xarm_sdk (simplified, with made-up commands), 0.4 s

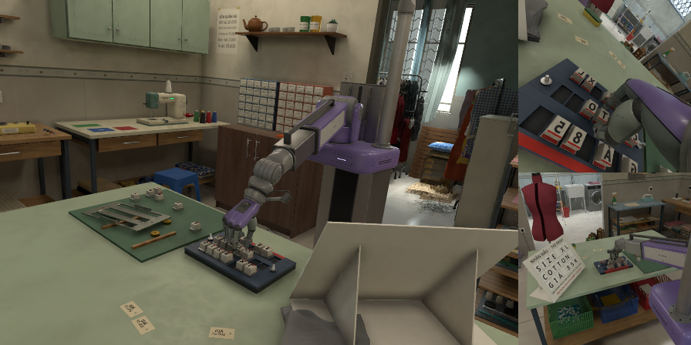R 741 197 41, 0 0 -100, 100 9 0, 12, tips 15 25 122, 15 70 123, 7 35 80, -8 30 73, -18 31 65. Base. Camera 1357 857 518, -68 -68 -27, -72 69 8
arm.set_servo_cartesian([740.8, 196.7, 41.2, -179.9, 0.0, 95.4])
arm.set_gripper_position(114)
arm.move_thumb(14.8, 25.0, 121.6)
arm.move_index(15.0, 69.8, 122.6)
arm.move_middle(6.9, 35.1, 79.9)
arm.move_ring(-8.5, 30.0, 73.3)
arm.move_little(-17.9, 31.2, 65.5)
base.move(0.0, 0.0, 0.0)

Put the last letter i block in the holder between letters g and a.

arm.set_servo_cartesian([741.5, 196.6, 61.6, -179.9, 0.0, 95.4])
arm.set_gripper_position(123)
arm.move_thumb(14.9, 24.6, 121.7)
arm.move_index(14.6, 70.1, 122.6)
arm.move_middle(6.7, 36.6, 84.5)
arm.move_ring(-8.5, 31.3, 77.4)
arm.move_little(-18.1, 32.6, 69.3)
base.move(-0.2, 0.0, 0.0)
